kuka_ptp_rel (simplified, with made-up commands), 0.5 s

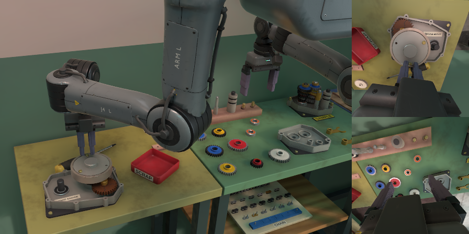R joints 0 -2 -1 101 -9 -101 10, 428 -221 156, 0 0 -100, 0 -100 0, 94. L joints 0 -5 35 94 -74 -94 -151, 359 351 101, 0 0 -100, 17 99 0, 14. Torso joints 646. Base. Camera -480 511 682, 78 -38 -50, -41 -91 5

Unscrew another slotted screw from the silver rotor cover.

L: PTP_REL {A1 -0.88, A2 3.03, A3 -3.14, A4 -1.84, A5 -0.89, A6 2.88, A7 -5.90}
L: GRIP(0.3)
